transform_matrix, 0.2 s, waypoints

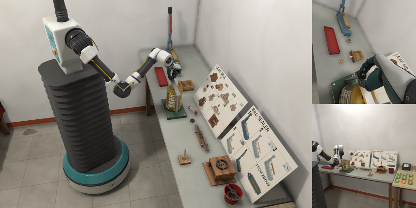R 519 -349 221, 0 -1 -100, 96 28 -1, 24, tips 14 27 124, 24 66 126, 6 66 126, -10 40 65, -21 39 58. Base. Camera -392 -1488 1215, 43 63 -65, 82 -57 0
matrix: -0.276 0.961 -0.005 0.519 0.961 0.276 -0.006 -0.349 -0.004 -0.006 -1.000 0.221; gripper: 0.024; thumb: 0.014 0.027 0.124; index: 0.024 0.066 0.126; middle: 0.006 0.066 0.126; ring: -0.010 0.040 0.065; little: -0.021 0.039 0.058
base: 0.000 0.000 0.000

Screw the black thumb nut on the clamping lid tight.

matrix: 0.233 0.973 0.003 0.520 0.972 -0.233 -0.007 -0.349 -0.007 0.005 -1.000 0.221; gripper: 0.008; thumb: 0.017 0.038 0.121; index: 0.023 0.058 0.124; middle: 0.006 0.058 0.124; ring: -0.010 0.040 0.062; little: -0.020 0.039 0.056
